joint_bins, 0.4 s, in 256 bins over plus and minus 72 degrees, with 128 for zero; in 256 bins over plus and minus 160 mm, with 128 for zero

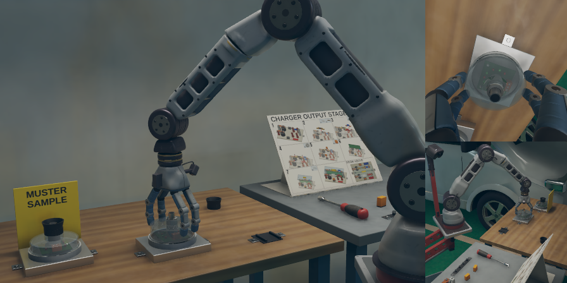R joints 19 32 102 -1 46 -161, 821 -182 65, 0 -1 -100, -79 61 0, 98, tips 19 -58 147, 18 56 147, -18 56 147, -18 -58 147. Torso joints 383. Base. Camera 619 946 455, 9 -98 -16, -100 -8 -2

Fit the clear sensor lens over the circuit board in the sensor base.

128 129 129 128 126 128 167 128 128 128 128 128 128 128 128 128 128 128 128 128 128 128 128
